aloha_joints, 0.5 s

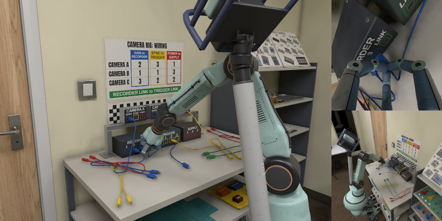R joints -22 6 113 -58 20 -115, 540 154 883, 63 1 -78, -77 -9 -63, 2, tips 0 -7 130, 8 5 133, -9 5 132. Torso joints 91. Base. Camera -402 773 1296, 77 -61 -20, -62 -79 0
[-0.390, 0.112, 1.967, -1.009, 0.353, -2.004, 0.01, 0.000, -0.007, 0.130, 0.008, 0.005, 0.133, -0.009, 0.005, 0.132, 0.091, 0.000, 0.000, 0.000]

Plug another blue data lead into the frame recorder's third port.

[-0.383, 0.125, 1.952, -0.999, 0.349, -2.019, 0.00, 0.000, -0.004, 0.129, -0.001, -0.001, 0.126, 0.001, 0.000, 0.125, 0.091, 0.000, 0.000, 0.000]
